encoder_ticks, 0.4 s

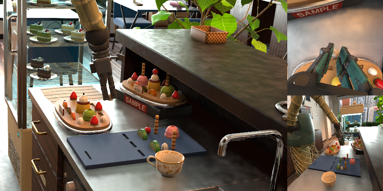R joints 138 -1 27 111 -57 -27 74, 711 9 87, 25 -2 -97, -7 -100 0, 18. Torso joints 583. Base. Camera 466 -1686 657, 21 93 -31, 98 -19 8
3613,2035,2356,3307,1404,1736,2891,18,583,0,0,2048

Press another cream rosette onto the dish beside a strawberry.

3659,1943,2389,3356,1440,1763,3018,9,583,0,0,2048
